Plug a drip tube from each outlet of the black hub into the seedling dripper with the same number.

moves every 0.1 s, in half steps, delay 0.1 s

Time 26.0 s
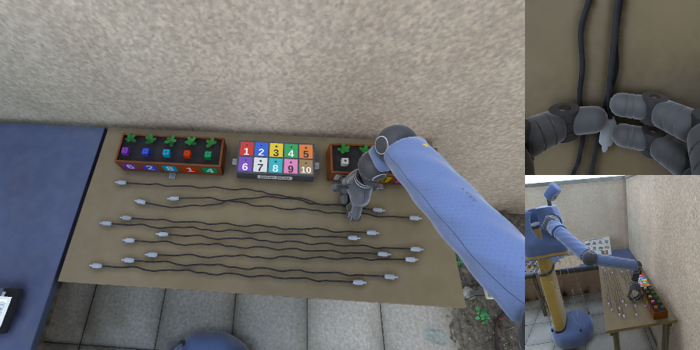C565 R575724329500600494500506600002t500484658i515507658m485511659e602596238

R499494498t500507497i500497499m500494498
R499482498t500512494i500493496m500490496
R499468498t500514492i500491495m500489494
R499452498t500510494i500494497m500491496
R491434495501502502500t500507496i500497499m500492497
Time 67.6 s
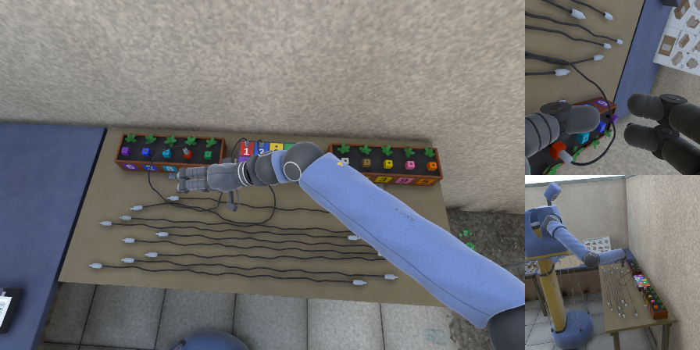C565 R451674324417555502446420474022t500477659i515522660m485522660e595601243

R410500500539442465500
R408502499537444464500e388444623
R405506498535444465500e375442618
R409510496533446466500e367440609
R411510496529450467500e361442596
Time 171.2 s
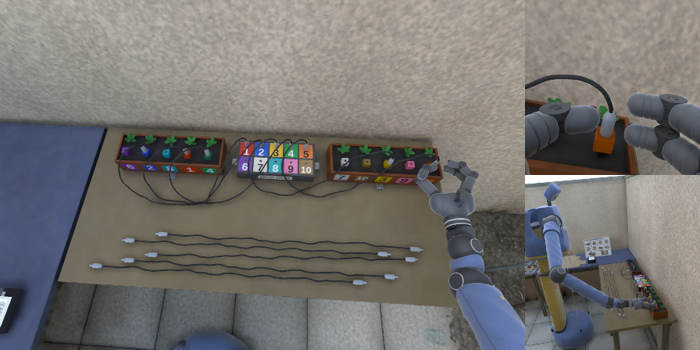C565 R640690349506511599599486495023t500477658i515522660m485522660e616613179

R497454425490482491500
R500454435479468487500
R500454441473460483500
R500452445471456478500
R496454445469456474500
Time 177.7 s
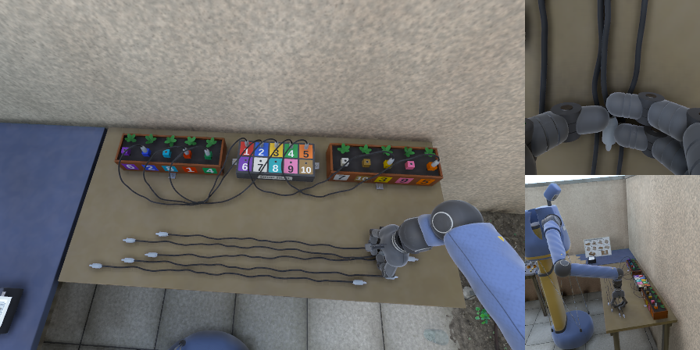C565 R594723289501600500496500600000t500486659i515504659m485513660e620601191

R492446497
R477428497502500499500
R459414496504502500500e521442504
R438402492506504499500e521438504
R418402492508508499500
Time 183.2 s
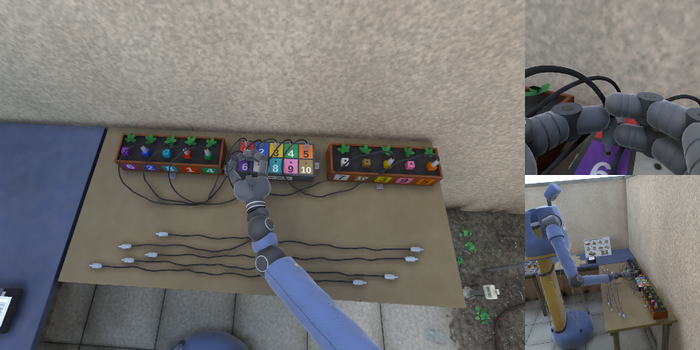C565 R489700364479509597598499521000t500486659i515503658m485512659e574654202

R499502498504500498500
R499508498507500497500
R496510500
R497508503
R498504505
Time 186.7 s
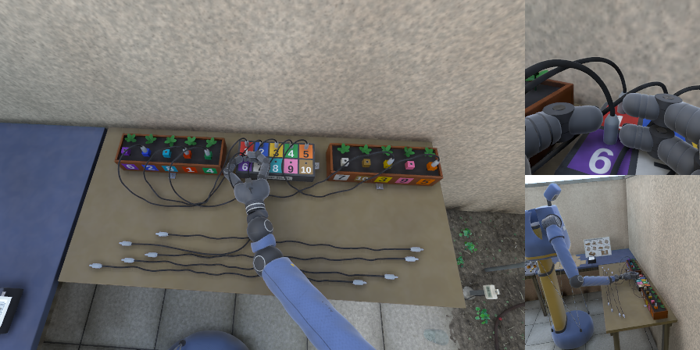C565 R488705365479506598598497521018t500478658i515520660m485519659e570656203

R500494496
R502490479m500503501
R505484461
R509470441m500500501e539482463
R513456431502498499500e553474452
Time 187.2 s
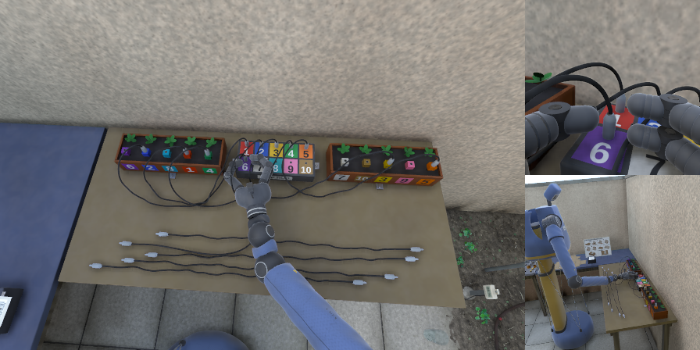C565 R490702359479506598598497521024t500477658i515522660m485525660e573655200

R516440423503486492500m500498500e578454448
R518432418505472482500m500497499e602424453
R522422420511462475500e606410449
R517422425514456472500e593412444
R491428430520448467500e583410470
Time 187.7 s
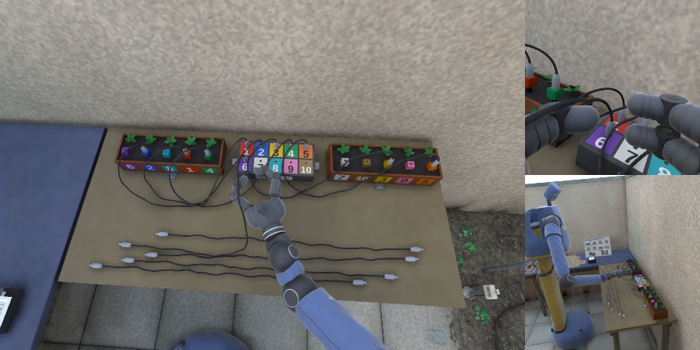C565 R495685338460506592590481540023t500477658i515522660m485522660e595640186

R459438433525442463500
R436460443529442461500
R424478457531442462500
R419488465534442463500
R421492469539442463500
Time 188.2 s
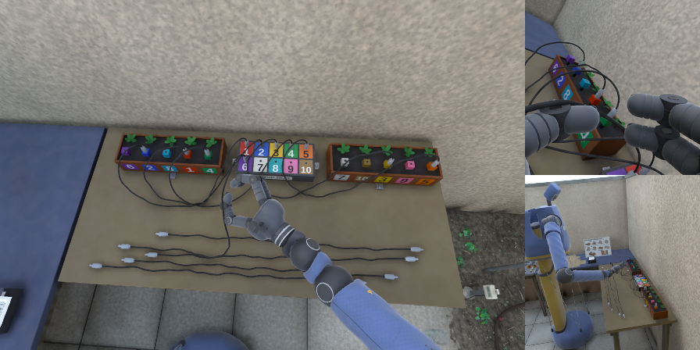C565 R480674322423508563548442565023t500477658i515522660m485522660e610621189

R424494472539446465500
R429496477539448465500e489470590
R429496479540448467500e484468597
R428496481540448467500
R430498480540448467500
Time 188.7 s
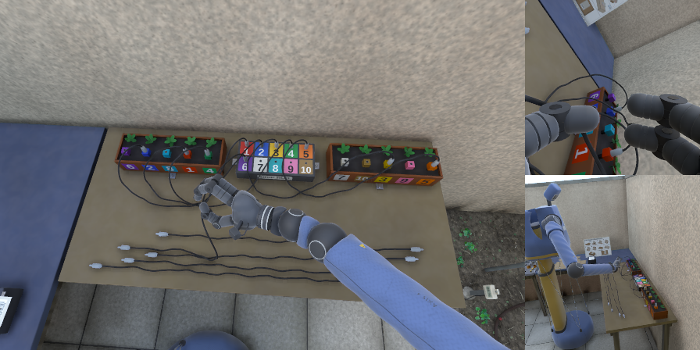C565 R460674314405518527496412547023t500477658i515522660m485522660e608614209

R431498482541450469500
R429498483543450468500
R427496482545448467500
R427496482545446467500e440452622
R426500480545446467500e432446624
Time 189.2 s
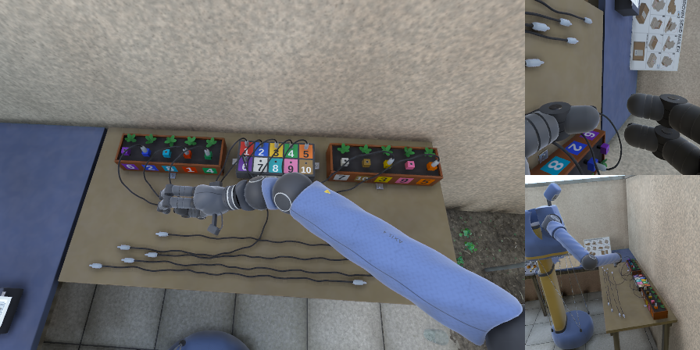C565 R441674308409542495458409498023t500477658i515522660m485522660e598606236

R424500481545446467500
R423500479543446468500
R420502478542448466500
R418506477542448466500
R420510476539448465500e370438612
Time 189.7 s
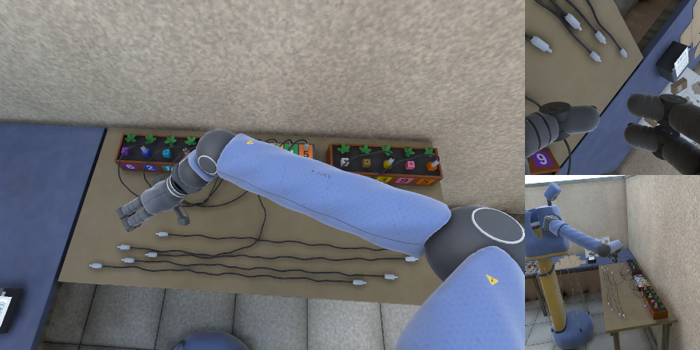C565 R421677302433571479451436441023t500477658i515522660m485522660e576593267

R422512476537450466500e360438603
R425516478534454468500e355446588
R429522479530458469500e351454574
R434530479528462470500
R442542482524464470500
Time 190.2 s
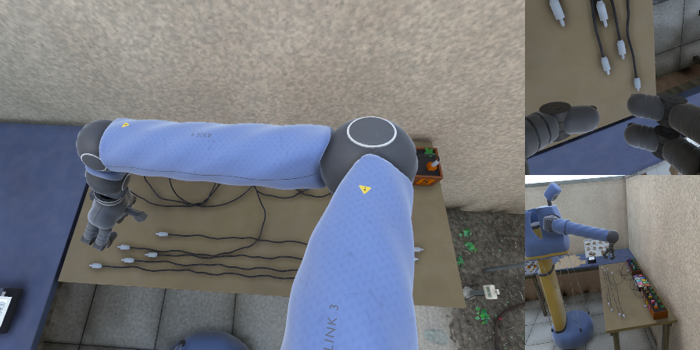C565 R402683296466592484472473408023t500477658i515522660m485522660e539579293

R450556485524464470500
R458574488525464467500
R468584492521468469500
R476580495516476478500e382516500
R488560497511488486500e426516495
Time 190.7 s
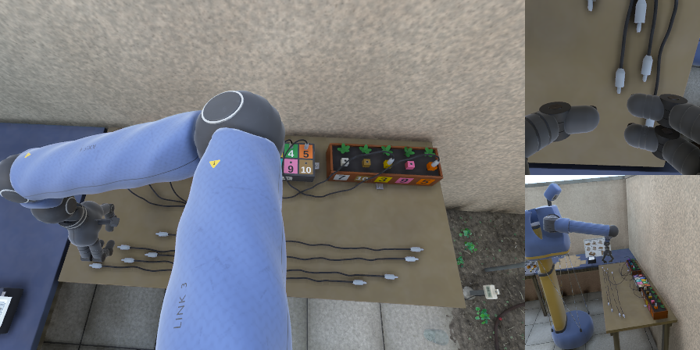C565 R391702294496600497500497400023t500477658i515522660m485522660e498576301

R496530495506496493500
hold
R499498498
R497500499500500500500
hold
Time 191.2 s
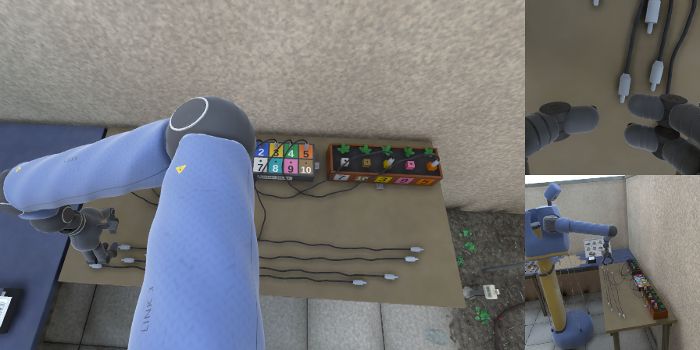C565 R391708294500600501503501400023t500477658i515522660m485522660e488578300

R504506494497500499500
R517522488488498499500
R527538486480498500500
R531550486478498501500
R527552486482498499500
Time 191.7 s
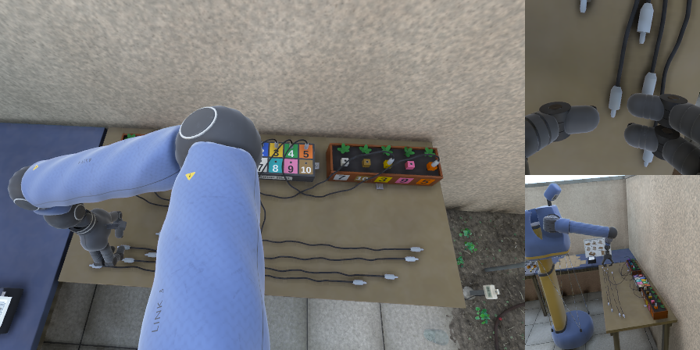C565 R395714292501600490505490401023t500477658i515522660m485522660e490582299

R513544490
R502530495
R498522496
R498514501
hold
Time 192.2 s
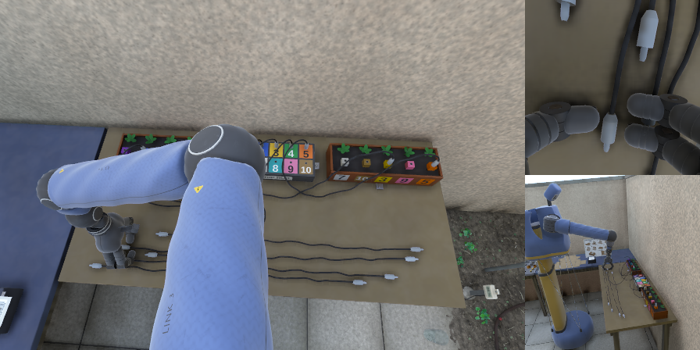C565 R398724290501599484505484401023t500477658i515522660m485522660e491589297

R499500498
Rt500499501
hold
Rt500503501i500496500m500495500
Rt500504500
Rt500504500i500496500m500495500
Rt500503500i500496500m500495500
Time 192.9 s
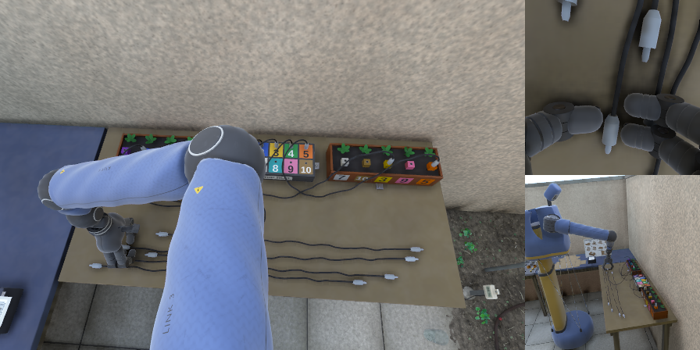C565 R398725291501599485505485401015t500480658i515519660m485518660e491590297

Rt500503500i500496500m500495500
Ri500496500
Rt500500501i500500501m500500501
Rt500503498i500498499m500497498
Rt500508495i500494496m500493496
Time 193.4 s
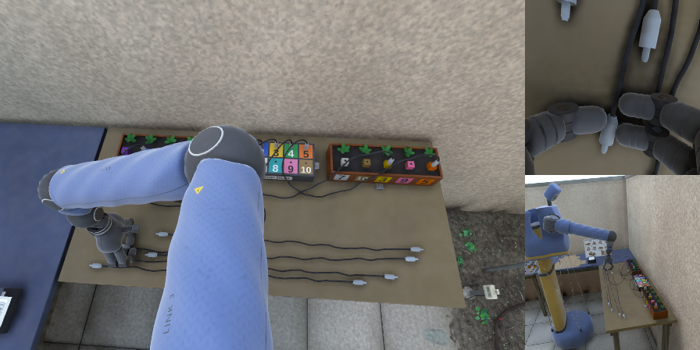C565 R398725291501599485505485401008t500483658i515515660m485514660e491590297

Rt500511493i500491495m500490494
Rt500510495m500491496
Ri500494498
Rt500508496i500496499m500492497
Rt500507497i500497500m500492498
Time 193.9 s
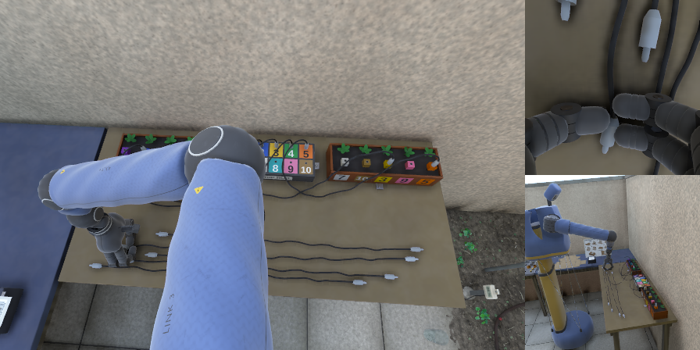C565 R398725291501599485505484401002t500486658i515509657m485512659e491590297

Rt500505497i500499500m500493498
R499494498t500508496i500496499m500491497
R499484498t500513492i500492496m500488494
R499472498t500514491i500491495m500486493
R497458499t500515491
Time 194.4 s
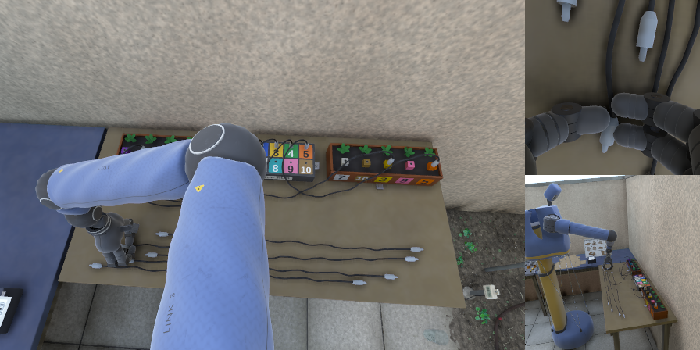C565 R398722290501599485505485401001t500486659i515508658m485512660e492589297

R497440499500502500500i500492496
R497416499501504502500m500485493e522450515
R496396500505514507500e544440516
R495378498511530515500e575444511
R494376501517544523500e601460501
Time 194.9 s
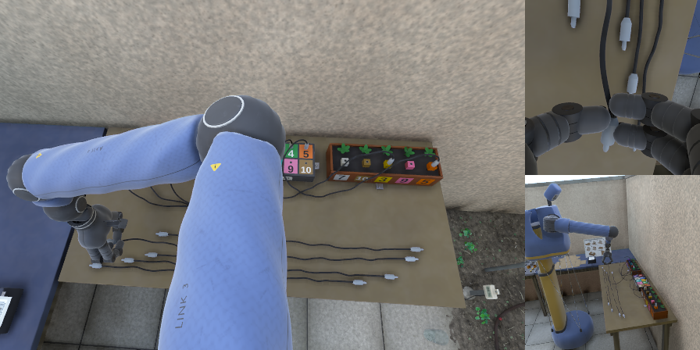C565 R397701291496599488498488401000t500486659i515506658m485512660e498578300

R493388510520556531500e612478492
R492410521518564536500e613498483
R488434533515566539500
R488454542511568539500
R490472548509568540500
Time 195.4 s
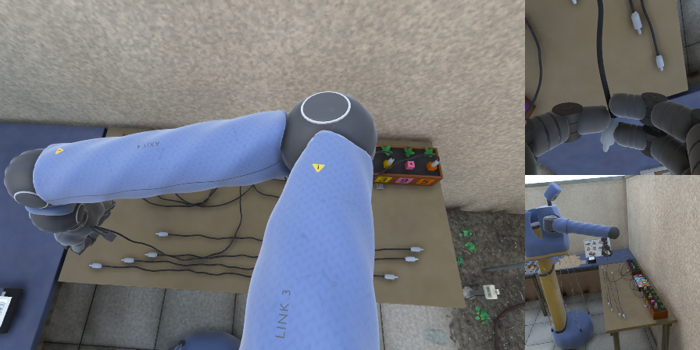C565 R394675297467593515447495415000t500486659i515506658m485512660e525573298

R490484548508566542500
R491492543504566544500e572582451
R492496541502564545500e562586447
R492500536500560544500e554590444
R493502534499554542500e548586444
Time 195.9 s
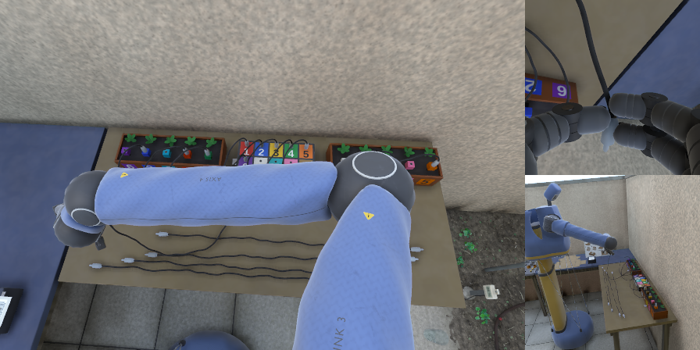C565 R392671310452576543414469460000t500486659i515506658m485512660e543591287

R495502528500548539500e538576446
R495502524499542538500e528568450
R494504522498538536500e521558458
R496504521497534534500
R495504519497532532500
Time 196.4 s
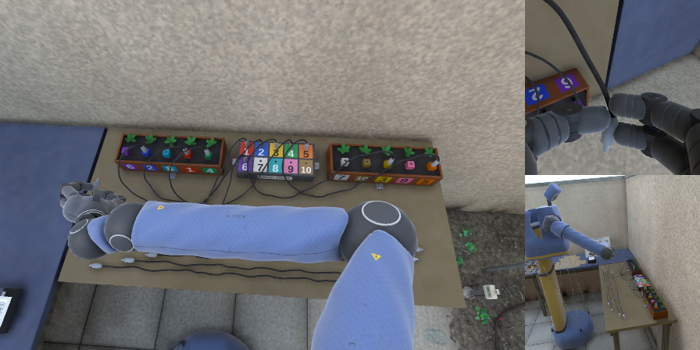C565 R390671319450561561421439496000t500486659i515506658m485512660e550610275

R495504518497532532500
R495504518497530534500
R494504520496530535500
R494504522496532537500e479540481
R494504520495532539500e471542480
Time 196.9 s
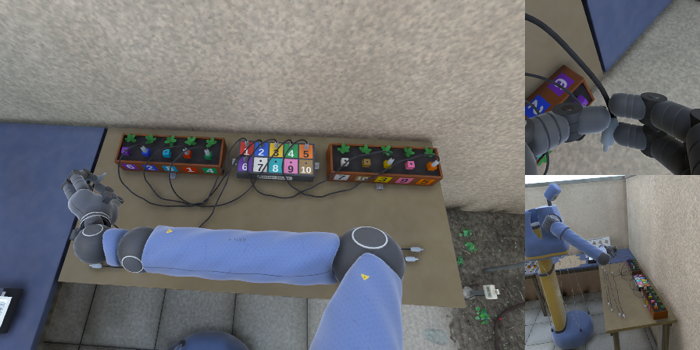C565 R389671325452549572447418520000t500486659i515506658m485512660e549622267

R495506524495534544500e466552473
R494506527495538548500e458562468
R493506529494540555500t500516490i500493496e448570462
R492504532494540562500e442576453
R493506534494540566500e436576449
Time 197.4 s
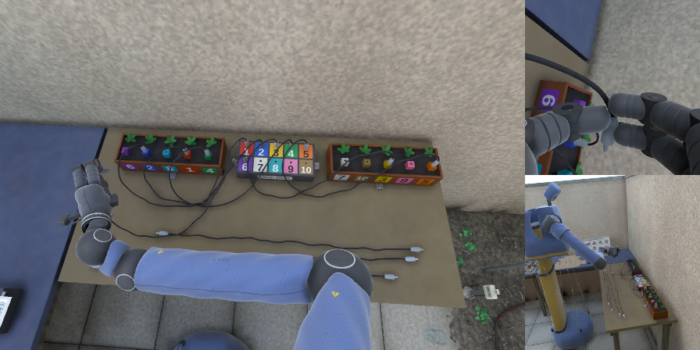C565 R388671334458534584498407537000t500487659i515506658m485512661e540636260

R494506536495540568500e429574448
R495508537497538569500e425570448
R494508540498536571500e420564448
R494506540501534572500e419556450
R494508542503532571500e413550455
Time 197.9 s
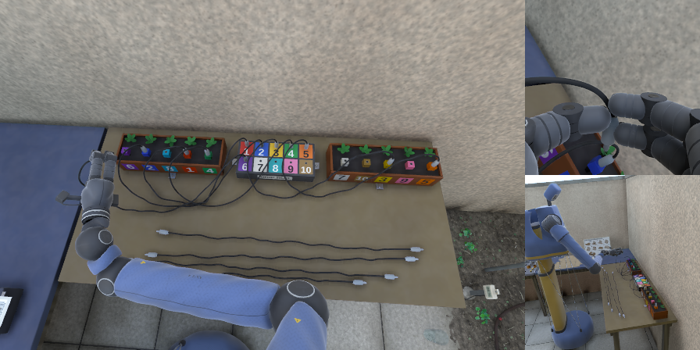C565 R388671345472516595566431531000t500487659i515506658m485512661e523655246

R494512546504530573500e407544458
R495514553505526566500e407532467
R497524563505520552500e416518482
R497536563505514535500e430508496
R498550545e454504499
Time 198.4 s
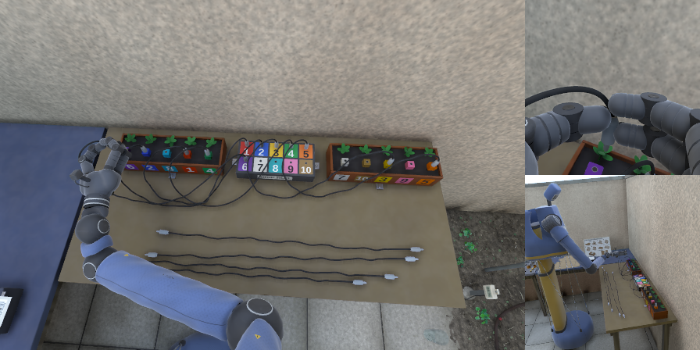C565 R388675361489501599597480511000t500487659i515506658m485512661e501664238

R498556525502502504500e470502496
R500550509e480502494
R498534501
R500518500
hold
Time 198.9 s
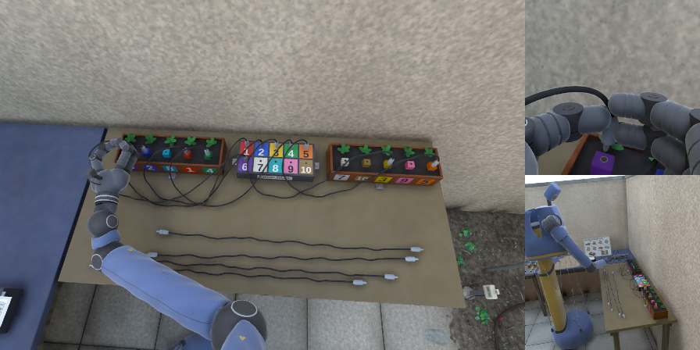C565 R388687366491499600598484509000t500487659i515506658m485512661e492665237

hold
hold
hold
hold
R502504499495500502500
R504510500490502507500
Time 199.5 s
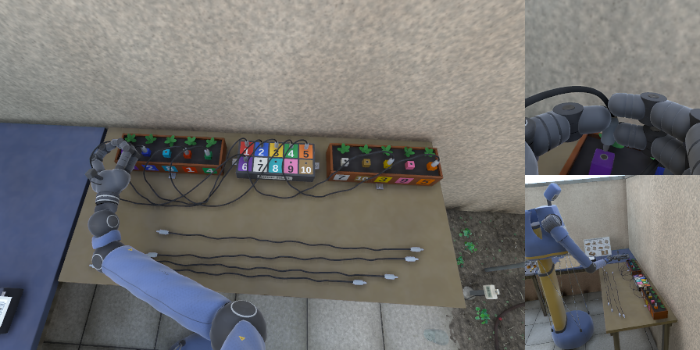C565 R388687367491500600598484509000t500487659i515506658m485512661e492665236

R503510501
R499508503
R500508504
R500506504
R499506503
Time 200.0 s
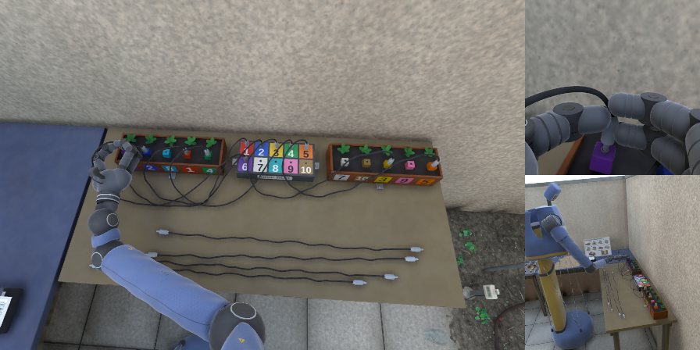C565 R388690368492504600599487509000t500487659i515506658m485512661e492665235

R500506500
R501508497
R501510497
hold
hold
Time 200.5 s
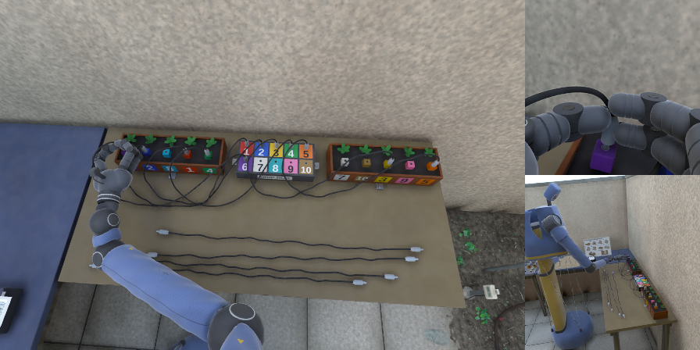C565 R388691368492504600599487509000t500487659i515506658m485512661e491665235

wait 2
R501516497
R500524496e497502499
R500526496
R501530497
R501528497
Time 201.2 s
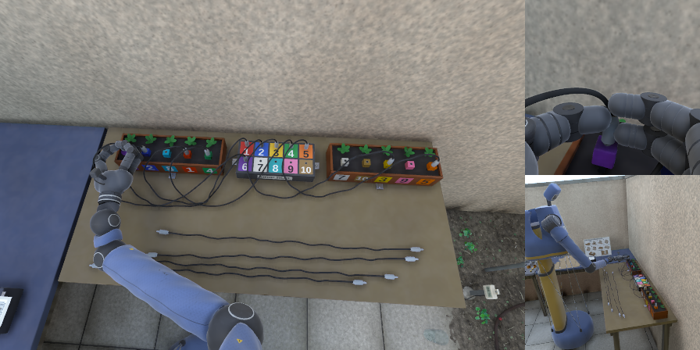C565 R388693368492504600599487509000t500487659i515506658m485512661e490665235

hold
hold
hold
R502516499t500513491i500495497m500485493
R502510499t500504495i500503499m500495496
R502506499t500493500i500512502m500505499
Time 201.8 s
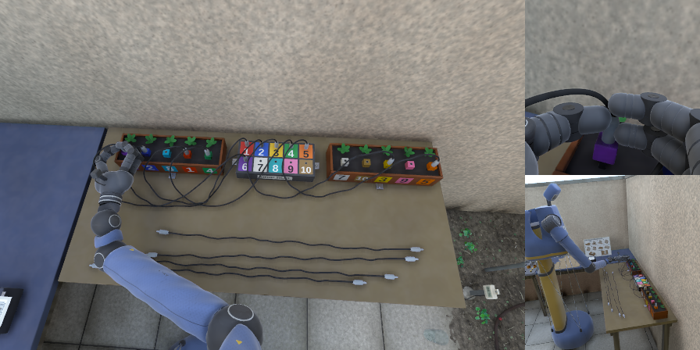C565 R388693368491504600599487509000t500487659i515506658m485512661e490666235

R502502499t500490501i500515502m500509499
R501498497t500490501i500515503m500510500
R499492498t500494500i500507501m500510501
R499492498t500498499m500509502
R500492496t500501499m500508502
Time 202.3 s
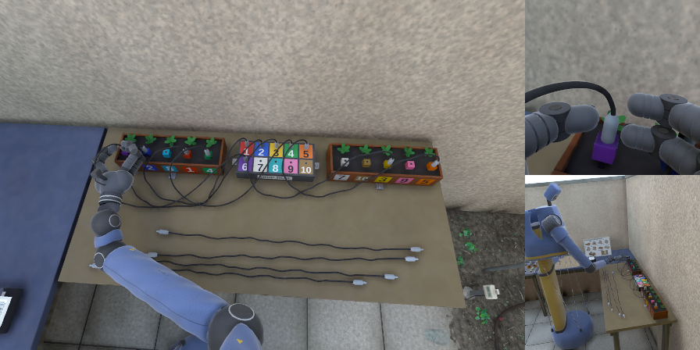C565 R388693368492504600599487509022t500476659i515522660m485520659e491666235

R502490479e514500498
R505484461e524504490
R504474439e531510480
R505466426500496496500e542512477
R504460424501484482500m500498500e580502493
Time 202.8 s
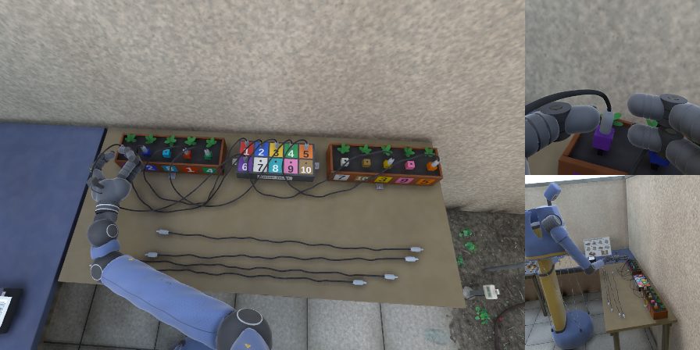C565 R389689358491505599599487510024t500477658i515522660m485526660e495667232

R508458429501470467500m500496500e620482515
R511456436504460455500e643458533
R510456439506452449500t500499501e652438547
R510460443509450446500e650422554
R509464446511448445500m500499500e639408559
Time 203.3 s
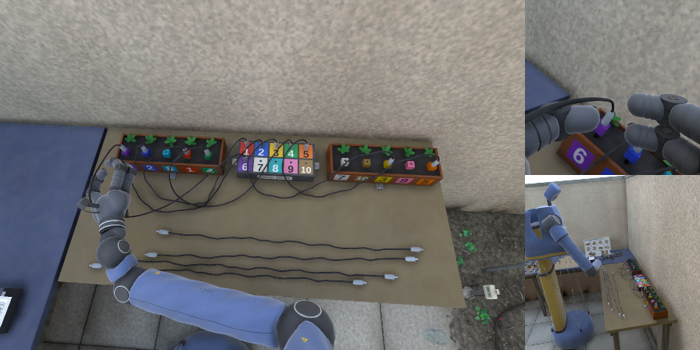C565 R391678339463511592579452538023t500477659i515522660m485522660e526660237

R511472449513448446500e629396559
R515482450516448447500e615390559
R515488450519448448500e601386556
R516490452519446448500e587382554
R515494454521446449500t500500499e572382554
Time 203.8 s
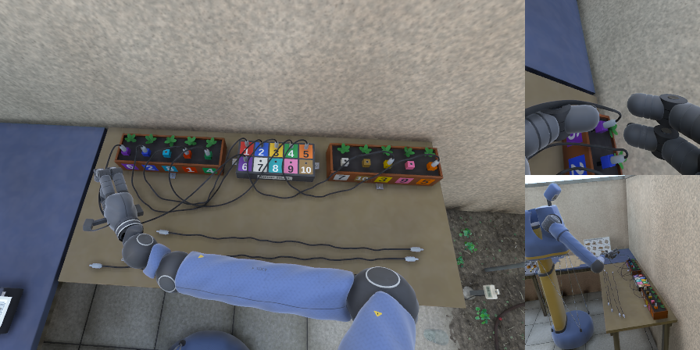C565 R395673325435525571524417551023t500477659i515522660m485522660e557634251

R516496456522446451500e556382554
R515498459522446451500e543386553
R515498459524444450500e529386555
R515498459525444452500e516388556
R513498459524444455500e501390556
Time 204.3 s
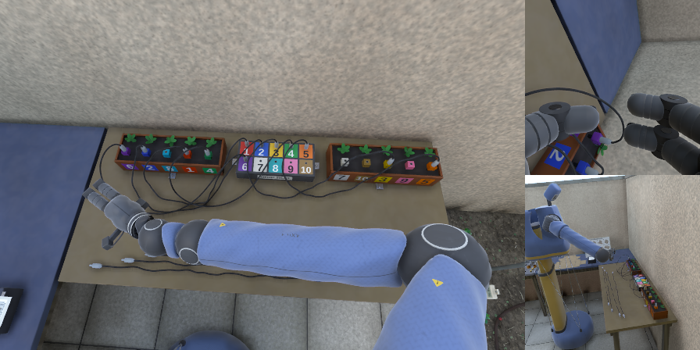C565 R399673313423545544463411526023t500477658i515522660m485522660e571606264

R513500459524442455500e490392557
R513502459525442456500e477396558
R512504462525442456500e464404557
R512506462525442456500e451404558
R511508460524442459500e439404560
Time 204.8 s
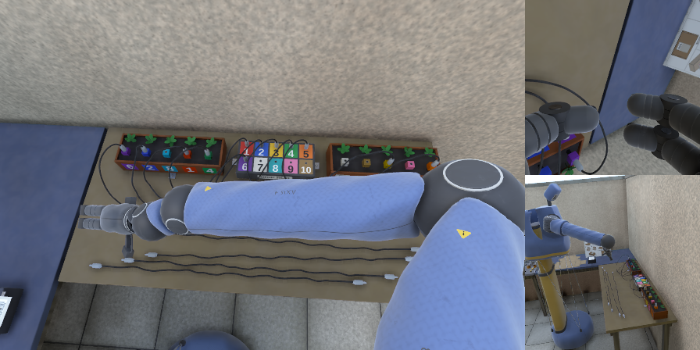C565 R403675301429568519430433476023t500477658i515522660m485522660e568580278

R511512460524440459500e425410559
R512518462522438460500e416414557
R513522464522438460500
R512530467521438458500
R509538472519438459500
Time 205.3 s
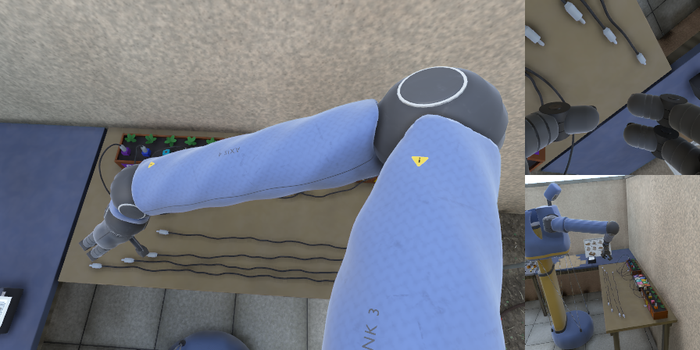C565 R408681290451587503440469426023t500477658i515522660m485522660e549558293

R506546480517438460500e364450544
R507554486515438460500e349454538
R505562491513438459500
R507568495511440460500e382546515
R505570498510450467500e423584503
